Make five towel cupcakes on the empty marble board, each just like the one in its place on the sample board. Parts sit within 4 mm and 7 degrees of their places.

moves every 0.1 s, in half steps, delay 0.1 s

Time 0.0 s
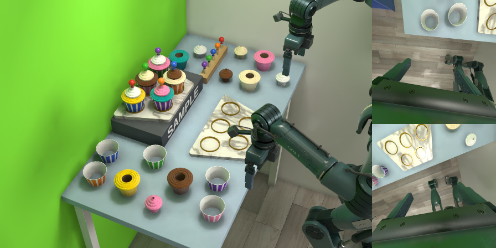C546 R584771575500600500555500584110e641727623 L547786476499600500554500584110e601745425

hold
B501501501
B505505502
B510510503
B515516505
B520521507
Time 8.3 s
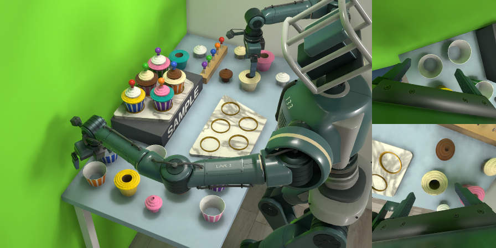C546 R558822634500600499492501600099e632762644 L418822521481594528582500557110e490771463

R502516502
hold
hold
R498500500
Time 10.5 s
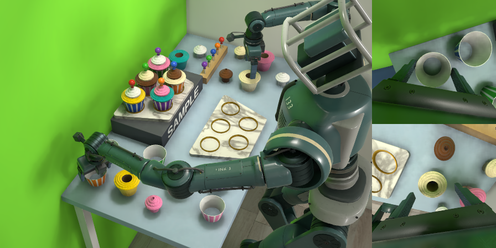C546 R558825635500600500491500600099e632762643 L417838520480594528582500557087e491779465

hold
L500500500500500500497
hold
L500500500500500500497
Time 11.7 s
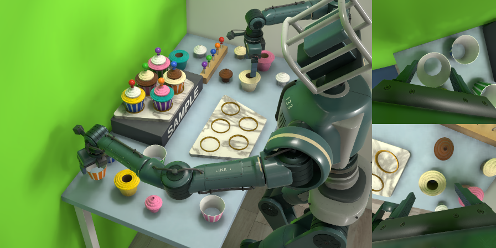C546 R558822635500600500491500600099e633762643 L419828521480594529582500557076e491776462

R500502500 L576440534500510500508e500478460
R500510500e498496498 L587454540500512500500
R500510500e498496498 L593466541500514498508
R498508500e498496498 L597474543500516498500
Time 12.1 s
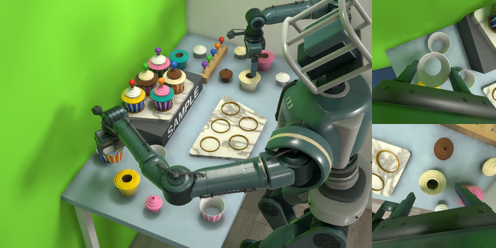C546 R558822635500600500491500600099e633762643 L436815528482594530586501551075e491770453

L599480544500516498500
R500502500 L600484546500518498500
L602488546500520498500
L602492546500520500500
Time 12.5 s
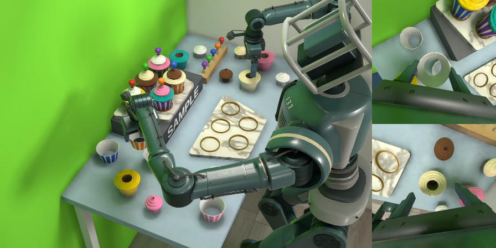C546 R558823635500600500491500600099e633761643 L455811537486594531591500541074e491769451

L600494546500520500500
L600496544500520498500
L599498544500520498500e497498534
L600502544500522500500e496496536
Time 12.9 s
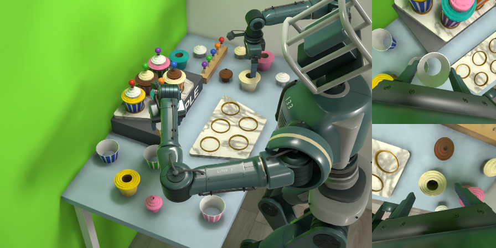C546 R558823635500600500491500600099e633761643 L478810547490594533596500527074e490770455

L602502546500522500500e497500544
L600504544500520498500e500506553
L599506544500520498500e502506555
L599508544500520500500e505506561
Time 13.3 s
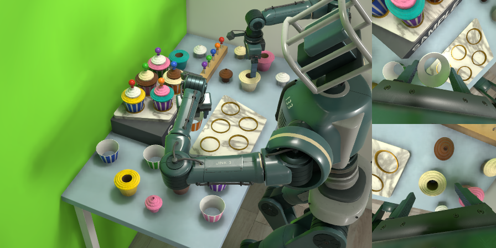C546 R558823635500600500491500600099e633761643 L500810557496594534599500511074e490770465

L600510544500520500500e508504568
L600512544500518500500e510504566
L600514544502516498500e519506576
L599518544502516498500
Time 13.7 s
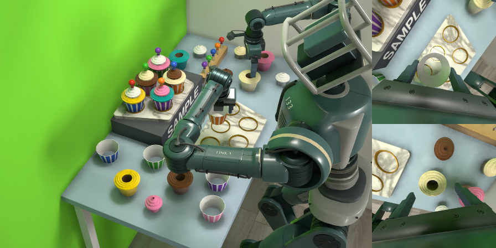C546 R558823635500600500491500600099e633761643 L525813568501594534600500495074e492770480

L597522541500514500500
L593526541500512500500
L583528537500510500500
L561532526500506500500
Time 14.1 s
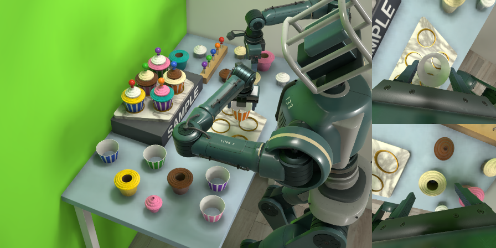C546 R558823635500600500491500600099e633761643 L545819577505594534599500485074e498773497

L536532516502504500500
L515524506
L504514503
L500508500
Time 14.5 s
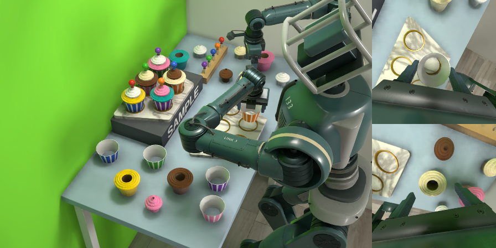C546 R558823635500600500491500600099e633761643 L553825580506594534598501482074e502777504

hold
hold
hold
R501514496 L496512499
R499530494 L492526501
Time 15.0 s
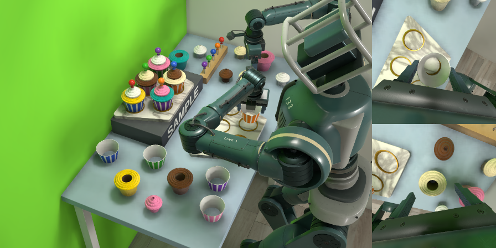C546 R558823635500600500491500600099e633761643 L553825580506594534598501482074e502777504

R499546494 L494534501
R500554498 L498538500
R500546500500502500500 L500530500
R500530500 L500516500
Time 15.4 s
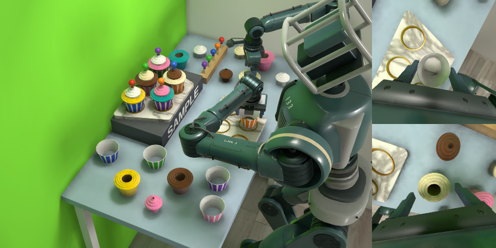C546 R558833634500600500491500600099e631762644 L551832580506594534598501482074e503781503

R500514500 L500508500
L500502500
R500500500 L500502498498500500500
hold
hold
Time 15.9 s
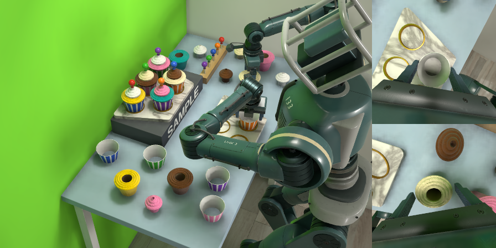C546 R558837634500600500492500600099e630763644 L551835580506594534598500482074e503782503

R500500500500500500483 L500502500500500500517
hold
hold
hold
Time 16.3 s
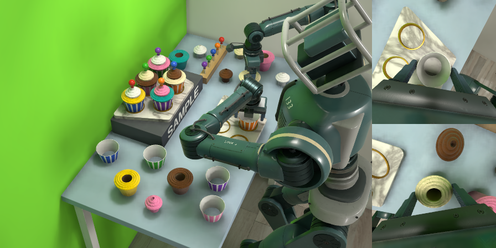C546 R558837634500600500492500600085e630763644 L551835580506594534598500482088e503782503

R500498500 L500496500
R500492500 L500482500
R500482498500500500497 L498466500
R499470492 L490452496e490466498
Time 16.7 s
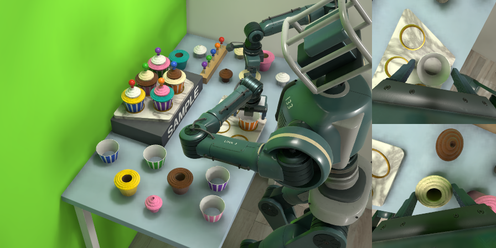C546 R558835634500600500492500600084e631763644 L551832580506594534598500482091e503782503

R498462484 L479440491500498500500e484464487
R497458467 L455444477500492500500e475470466
R495460453 L431456465500488500500
R493462442 L413468458498484500500
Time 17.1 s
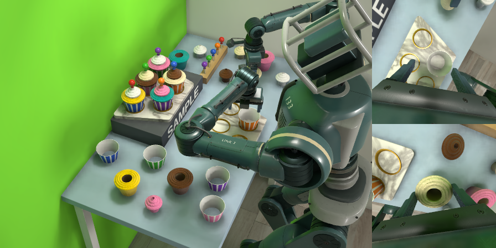C546 R558828630500600500492500600084e631762644 L546822578505594534599501485091e499775499

R493468438 L409480458498482498500
R491472438 L407490457500480500500
R492476436 L408496455500476500500
R492478434e463486504 L406500455500474500500
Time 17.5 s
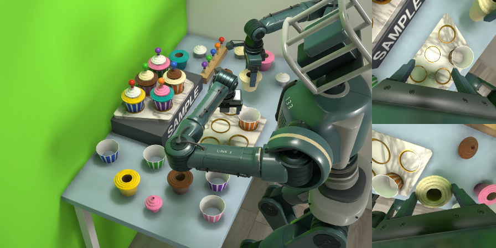C546 R556820615500600500492500600084e626760645 L524816567500594535600500500091e493772483

R492480434e459482504 L406502455500474500500
R492482434e449484500 L408504455500476500500
R492484432e447484500 L408508455498476500500
R492486432 L406510455498474502500
